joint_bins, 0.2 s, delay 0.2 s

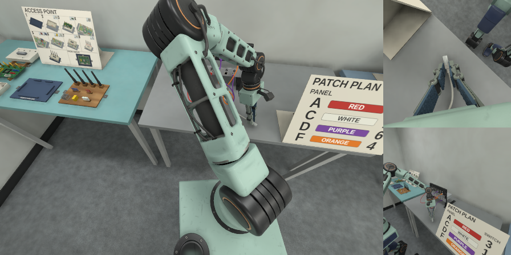R joints -35 53 -64 116 37 50 86, 388 -176 43, -23 -26 -94, -73 68 -1, 12. Torso joints 338. Base. Camera -11 131 640, 53 -3 -85, -6 -100 0

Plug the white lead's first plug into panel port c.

94 116 120 134 117 128 130 0 128 128 128 128
